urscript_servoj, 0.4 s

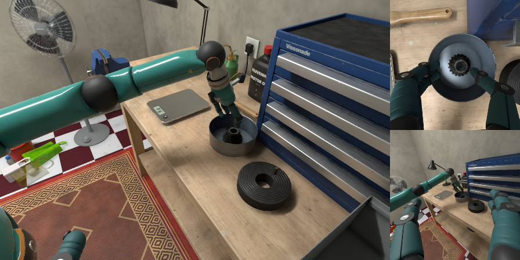R joints 30 68 66 142 -72 66 -67, 352 -249 329, 71 70 -7, 69 -71 -11, 126, tips 0 -75 146, 12 74 147, -12 74 147. L joints 116 31 -50 38 -116 89 -66, 752 115 91, 34 -3 -94, -9 -100 0, 56, tips 0 37 146, 12 -36 147, -12 -36 147. Torso joints 382. Camera 348 -318 530, 40 65 -64, 84 -54 -1
servoj([0.5162, 1.1921, 1.1572, 2.4720, -1.2488, 1.1499, -1.1608]) # right
rq_move(0) # right
set_thumb([0.000, -0.075, 0.146]) # right
set_index([0.012, 0.074, 0.147]) # right
set_middle([-0.012, 0.074, 0.147]) # right
servoj([2.0327, 0.5465, -0.8747, 0.6661, -2.0300, 1.5499, -1.1576]) # left
rq_move(142) # left
set_thumb([0.000, 0.037, 0.146]) # left
set_index([0.012, -0.036, 0.147]) # left
set_middle([-0.012, -0.036, 0.147]) # left
set_torso([0.382])

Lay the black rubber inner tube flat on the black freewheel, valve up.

servoj([0.5169, 1.1947, 1.1553, 2.4718, -1.2501, 1.1482, -1.1594]) # right
servoj([2.0642, 0.5299, -0.8405, 0.7745, -2.0738, 1.6019, -1.1301]) # left
rq_move(141) # left
set_thumb([0.000, 0.038, 0.146]) # left
